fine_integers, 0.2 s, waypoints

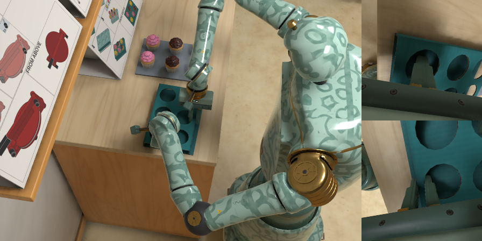R 389 -81 25, -1 26 -97, 100 0 -2, 13. L 504 -9 17, 17 -37 -91, -6 -93 37, 0. Base. Camera 354 730 1326, 5 -52 -85, -99 -14 2
38869,-8109,2472,-20780,-20704,-2583,1266,50362,-879,1732,27463,-409,2539,0,0,0,0

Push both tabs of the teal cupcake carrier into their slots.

39167,-8065,2031,-20808,-20703,-2607,0,50299,-910,1988,27470,-419,2419,0,9,4,2
